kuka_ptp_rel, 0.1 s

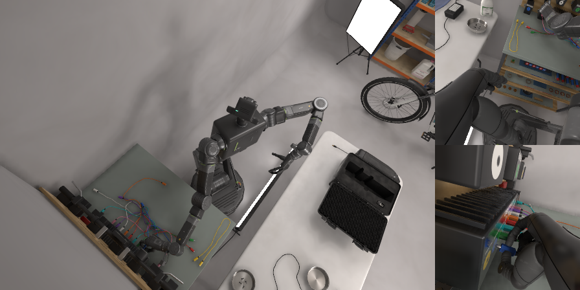R joints 42 24 67 40 -101 -74 124, 249 -781 37, -19 -59 -78, -86 -28 42, 2, tips 18 35 106, 19 58 109, 7 45 63, -10 43 56, -22 42 51. L joints -54 108 47 133 132 -45 16, 236 134 258, -63 -41 -66, -71 65 27, 96, tips 15 12 123, 21 -106 124, 4 -106 125, -13 -107 122, -28 -104 102. Torso joints 394. Base. Camera 539 -696 1720, -35 35 -87, 53 84 13

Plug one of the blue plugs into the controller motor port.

R: PTP_REL {A1 0.14, A2 0.35, A3 -0.10, A4 -0.70, A5 -0.05, A6 -0.07, A7 0.32}
R: GRIP(0.0)
